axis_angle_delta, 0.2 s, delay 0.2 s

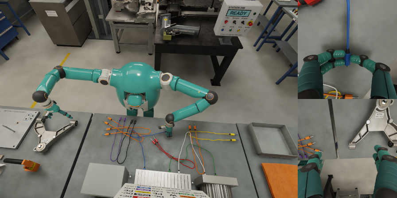R 343 -502 1083, -1 0 -100, 0 -100 0, 126, tips 0 -75 146, 12 74 147, -12 74 147. L 286 277 833, -1 2 -100, -98 -22 1, 8, tips 0 13 128, 12 -13 130, -12 -12 130. Base. Camera 798 165 1972, -59 -5 -80, -8 100 0

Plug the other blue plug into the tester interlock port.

right position: 0.0 0.0 0.0; thumb: 0.0 0.0 0.0; index: 0.0 0.0 0.0; middle: 0.0 0.0 0.0
left position: 0.9 -0.2 5.8; rotation: 0.05 -0.04 1.00 9.2; gripper: 0.0; thumb: 0.0 -0.7 -0.4; index: 0.0 0.6 -0.2; middle: 0.0 0.7 -0.3
